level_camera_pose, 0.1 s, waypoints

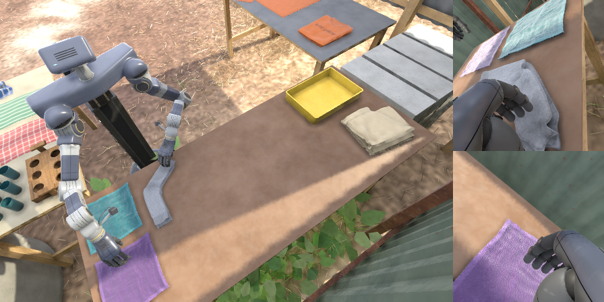R -527 1016 176, 4 100 3, 58 0 -81, 54, tips 15 12 125, 21 82 126, 4 82 126, -13 82 122, -27 84 109. L -442 1121 678, -7 99 -14, 44 15 88, 57, tips 15 -11 124, 21 -83 125, 4 -83 125, -13 -83 121, -28 -84 110. Base. Camera 1959, -8 84 54, 100 9 0
R368754294504600503558500419054t500500500i500500500m500500500r500500500l500500500 L390780419493599486544515588057t500500500i500500500m500500500r500500500l500500500 B500500500

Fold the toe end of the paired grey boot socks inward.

R368754294504600503559500419055r500499500 L390782419493599486544516588057m500499500
